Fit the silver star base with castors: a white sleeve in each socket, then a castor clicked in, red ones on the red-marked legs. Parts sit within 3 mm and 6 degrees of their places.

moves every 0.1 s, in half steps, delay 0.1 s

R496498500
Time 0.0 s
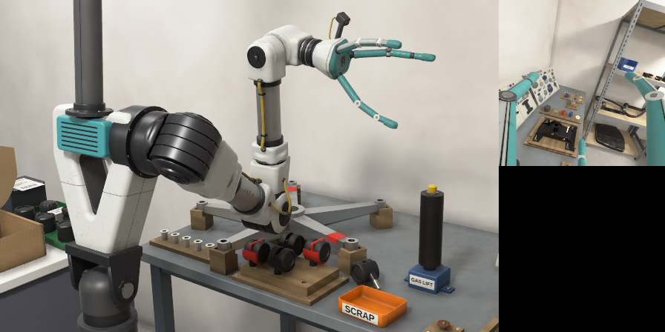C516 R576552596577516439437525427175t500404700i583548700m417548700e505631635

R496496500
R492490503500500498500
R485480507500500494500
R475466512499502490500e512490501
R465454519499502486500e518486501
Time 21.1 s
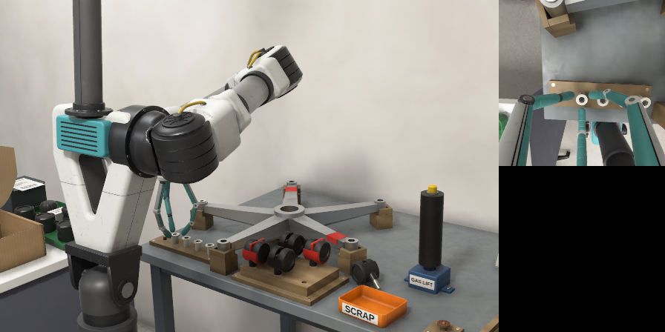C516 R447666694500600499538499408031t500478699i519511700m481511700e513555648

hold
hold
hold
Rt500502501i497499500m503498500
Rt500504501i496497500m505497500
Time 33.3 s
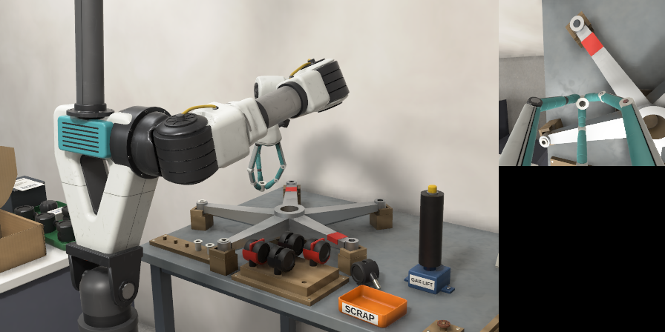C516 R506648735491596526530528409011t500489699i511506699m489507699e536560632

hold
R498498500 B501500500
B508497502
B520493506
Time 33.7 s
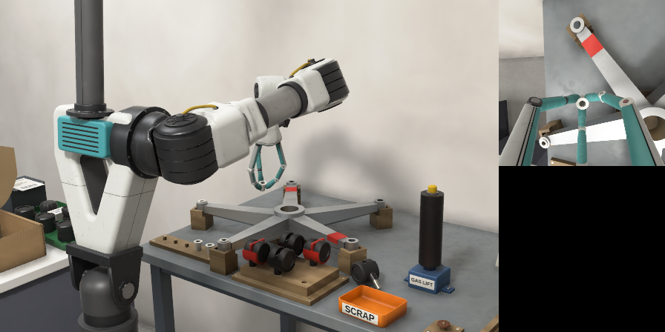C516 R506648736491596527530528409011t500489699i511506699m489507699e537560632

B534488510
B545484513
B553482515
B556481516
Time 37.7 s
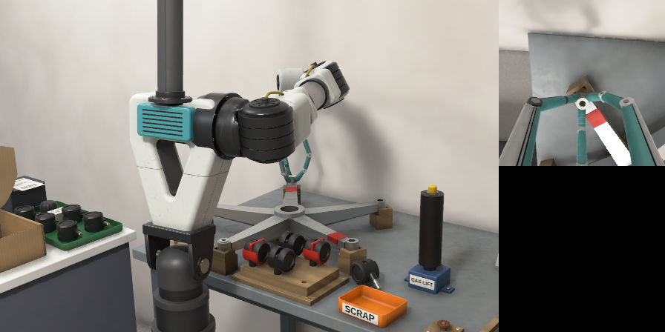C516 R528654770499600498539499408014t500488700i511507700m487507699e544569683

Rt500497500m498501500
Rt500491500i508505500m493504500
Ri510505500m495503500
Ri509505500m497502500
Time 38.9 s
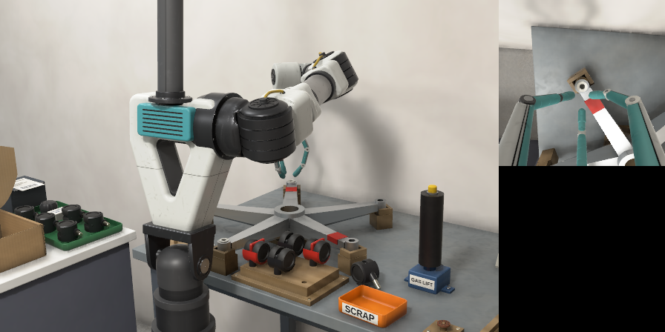C516 R523649763500600499539499408031t500478700i519511699m481511699e548563680

R417490386e543446463
R415498384e534456467
R415502384
R415506384
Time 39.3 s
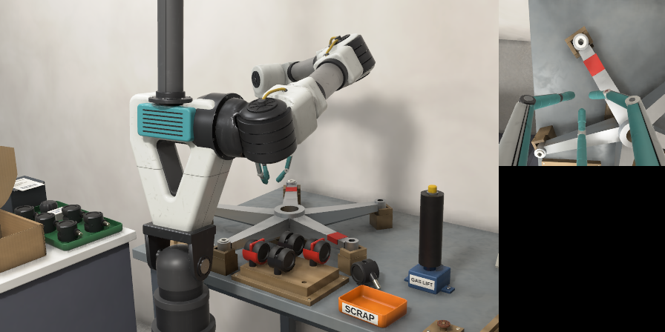C516 R511647746500600499539499408031t500478700i519511699m481511699e557553673

R415508384498500500500
R415512386
R415514386
R415516386500500500500e484476501
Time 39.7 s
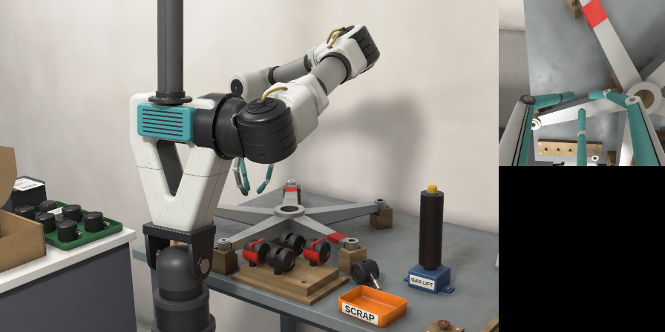C516 R495649724500600499539499408031t500478700i519511699m481511699e559547670

R415516386e478478506
R415520386e469480512
R415522386e461482517
R415526388
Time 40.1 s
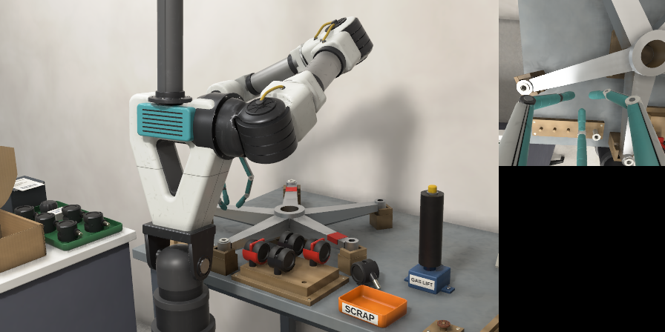C516 R481652705500600500539500408031t500478700i519511699m481511699e555543671

R415528388
R420532398
R429538411
R447534436
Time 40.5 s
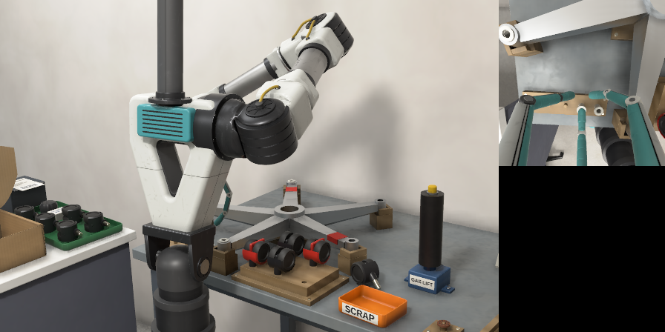C516 R467658686500600500539500408031t500478700i519511699m481511699e545541675

R471522464
hold
hold
R498498498
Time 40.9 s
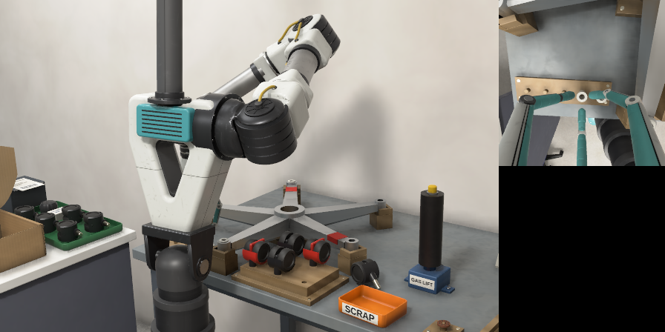C516 R463661680500600499539499408031t500478700i519511699m481511699e538542679

hold
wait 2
R498512500
R498526500
R496538498
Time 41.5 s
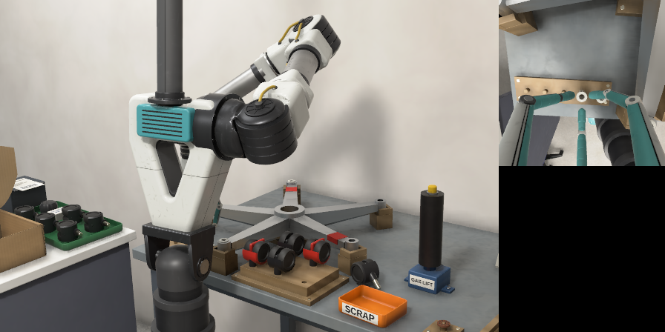C516 R463662680500600499539499408031t500478700i519511699m481511699e538542679

R496538498502500500500
R496526498
hold
hold
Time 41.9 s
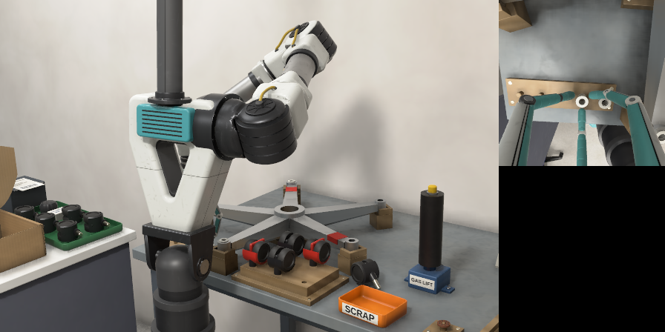C516 R462668680500600500539500408031t500478700i519511699m481511699e536546681

hold
Rt500503500i498499500m502499500
R498498500t500505500i496498500m504498500
Rt500505500i496498500
Rt500505500i496498500m504498500
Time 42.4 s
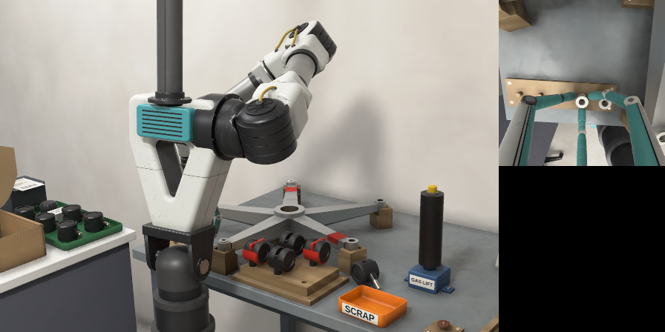C516 R462668680500600500539500408024t500482700i516510699m484510699e536546681

Rt500505500i496497500m504498500
Rt500505500i496497500m504498500
Rt500505500i496498500m504498500
Rt500501500i499500500m504498500
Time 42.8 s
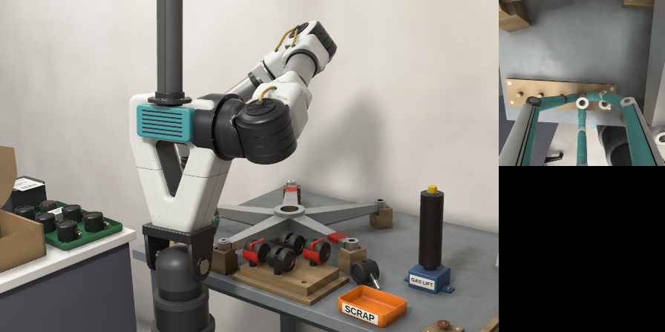C516 R462668680500600500539500408015t500487700i512507700m488508699e536546681

Rt500503499i497498499m502499499
Rt500507497i492495496m506496497
Rt500511496i487492495m511493495
Rt500508497i490494496m509494497
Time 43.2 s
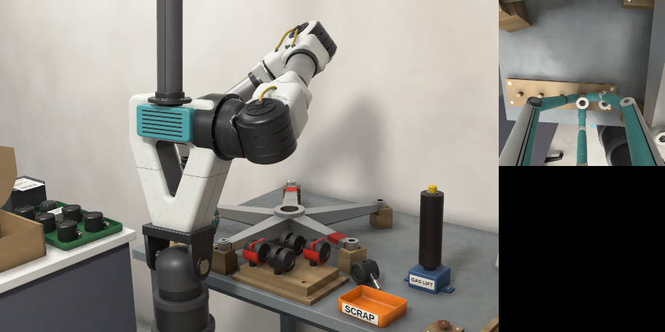C516 R462668680500600500539500408012t500489699i511507699m489507699e536546681

R498498498
R498488498
R498478498i491494497e505482492
R498468498
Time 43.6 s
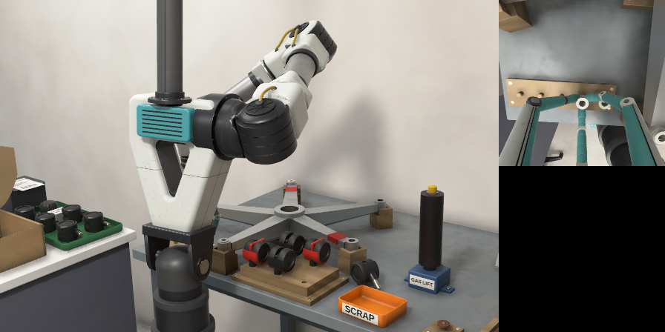C516 R462667680500600500539500408011t500489699i511507699m489506699e536546681

R500460498
R516450495498504498500
R537442489498506494500
R567442479497508492500
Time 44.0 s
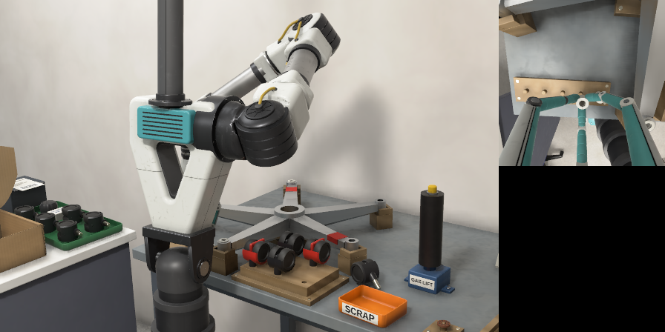C516 R464660679500600500538500408011t500489699i511507699m489506699e538541678

R590446473495508490500
R606452466495508490500
R614460465495510490500e589466427
R613466463495510488500i491493496m510495496
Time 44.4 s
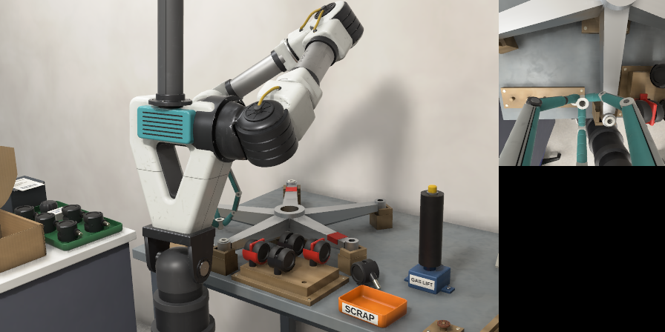C516 R480652675505600498533496406011t500489699i511507699m489506699e550534669

R613470463497510488500
R613476463497508488500
R617478463497510488500
R617480463495510488500e578488400
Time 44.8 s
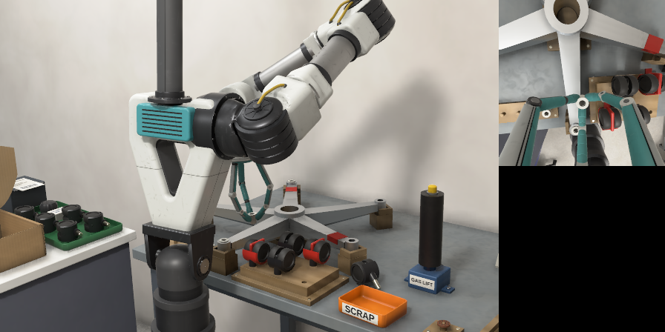C516 R501647669511599496528493404011t500489699i511506699m490507699e565529655

R615482461495510488500e574492396
R615486461495508488500t500508497i490493496e568496392
R615490461497508488500t500509497i489493496m510494496e565504389
R617494459497510488500e571528384
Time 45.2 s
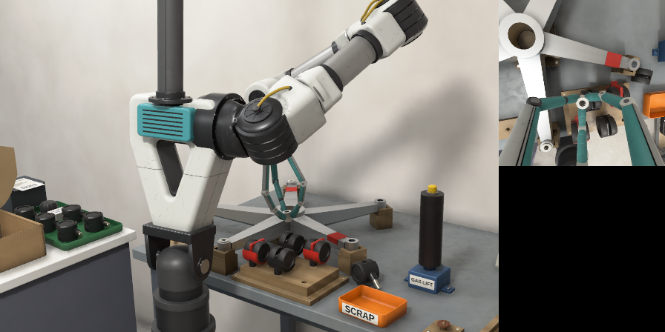C516 R522644662516598493522489403011t500489699i511506699m490507699e578528638

R615498459497510488500i488493495e581562381
R615506459497510488500t500509497i488492495m511493495e581586379
R613514457497508486500t500510497i487491495m512492495e573596380
R597528460497508486500e552578402
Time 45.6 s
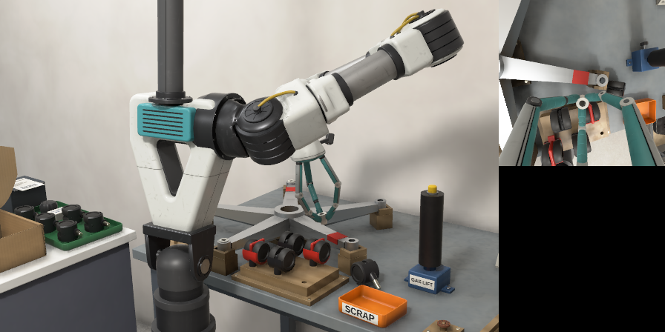C516 R543644655521597491516487402011t500489699i511506699m490507699e591536617

R571534464499506488500e534568427
R540528477499504492500i487492495e519544456
Re510528477
hold
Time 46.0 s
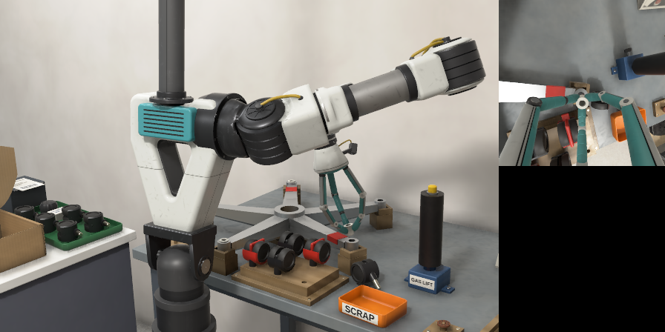C516 R555650649526596489511486402011t500489699i511506699m490506699e599548603

R498498500
hold
hold
R498508500498502498500
R498516502496502500500
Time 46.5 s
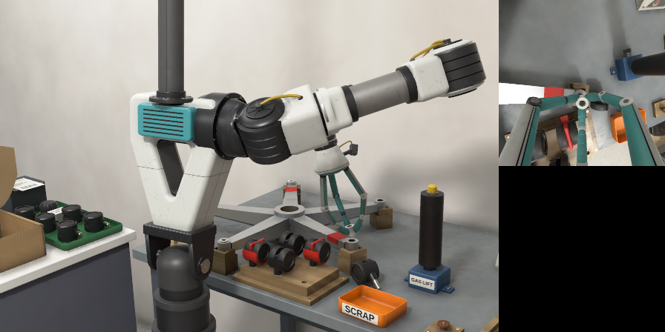C516 R556650649526596489511486402011t500489699i511506699m490506699e599549603

R498520502
R498516502
R494510500
R494504500502500502500
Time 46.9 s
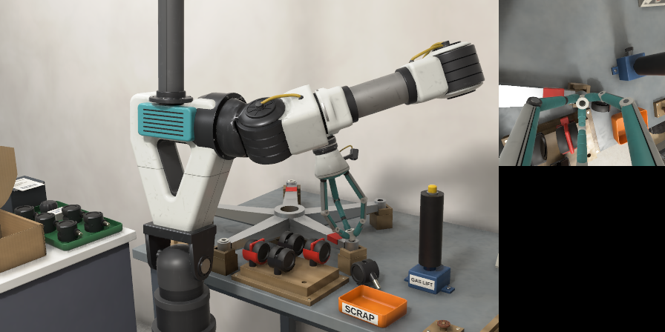C516 R556653649526596487510484402011t500489699i511506699m490506699e599551605

R498500500507500513500
R506498496512500529500e518556368
R511498493517500541500
R515502491517500541500
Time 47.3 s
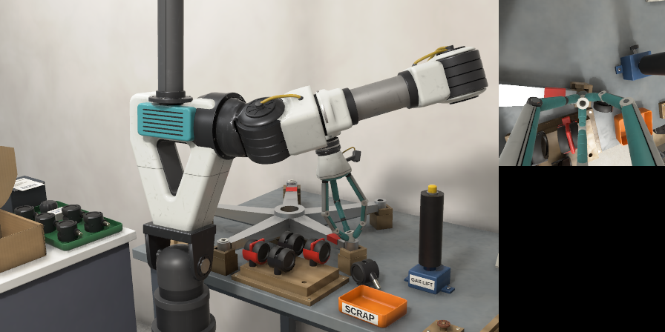C516 R555654650519598490511487401011t500490699i511506699m490507699e601554598

R512502495514500529500
hold
R500500500t500508497i489493495m510493496
Ri490494496m509494496
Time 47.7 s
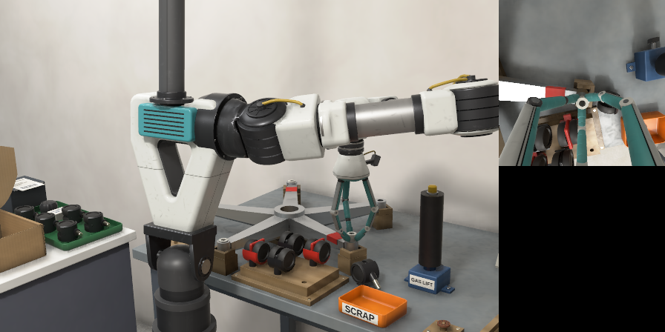C516 R557654649500600498513498401011t500489699i511506699m490506699e601564576

Rt500507498i491494497m508495497
hold
hold
Rt500504499i496497498m504497498
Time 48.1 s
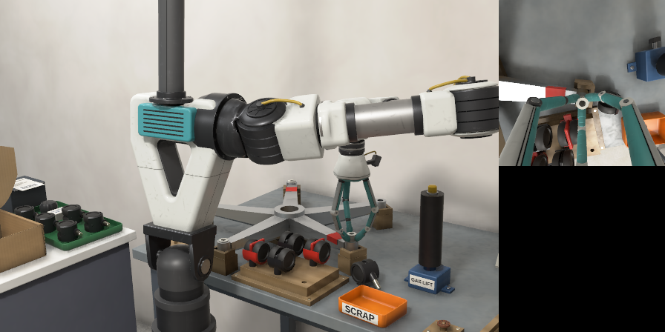C516 R557655649500600498513498401011t500489699i511506699m489506699e601564576

Rt500500499i499500500m500499500
Rt500499500i501500500m499500500
Rt500498500i501501500m499501500
Rt500498500i502501500m499501500
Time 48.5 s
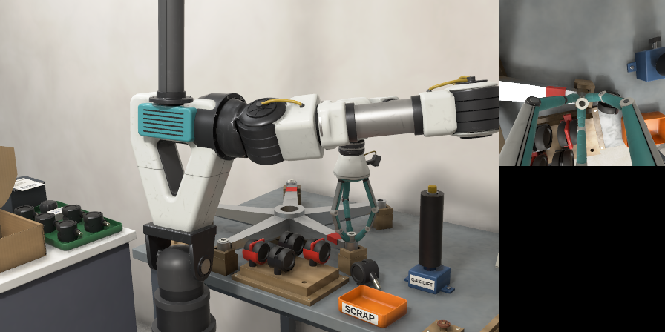C516 R557655649500600498513498401014t500487699i511507699m487507699e601564576

Rt500498500i503502500m498502500
Rt500493500i508504500m494504500
Rt500493500i509505500m495503500
hold
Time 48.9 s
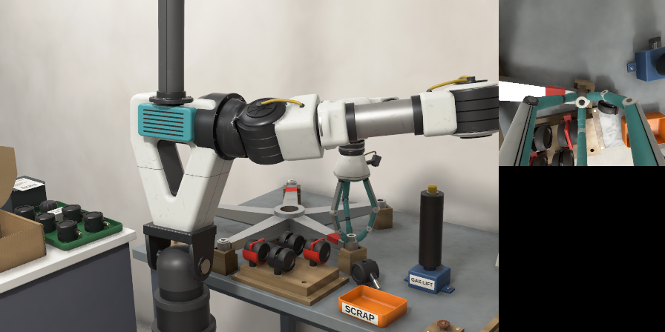C516 R557655649500600498513498401025t500482699i517510699m484510699e601564576

Ri501501500
R496492498i499499500
R496484498i498499500
R486468503
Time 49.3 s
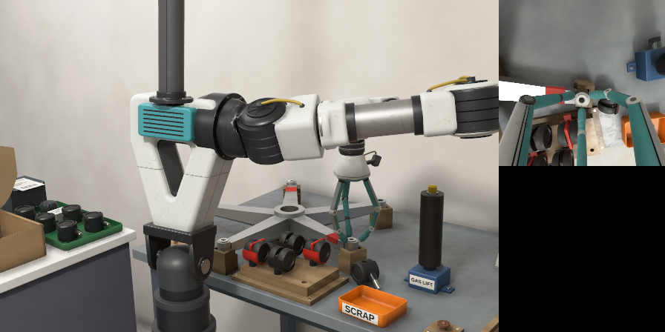C516 R557654649500600498513498401031t500479699i520511699m482511699e601564576

R467454513
R438448523
R406454531
R383466537e498446629
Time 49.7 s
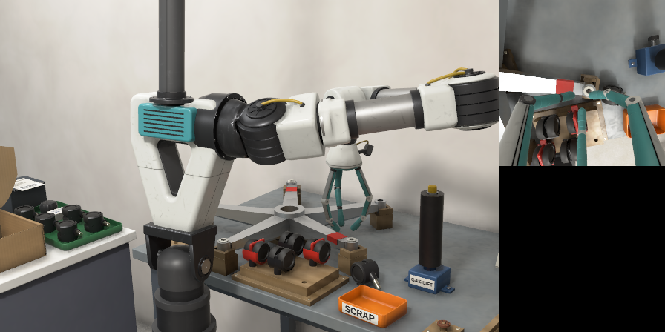C516 R552648651500600499513499401030t500479699i519511699m482511699e601561580

R373480540e490446647
R369488540e476446656
R369496540
R369500538502500502500
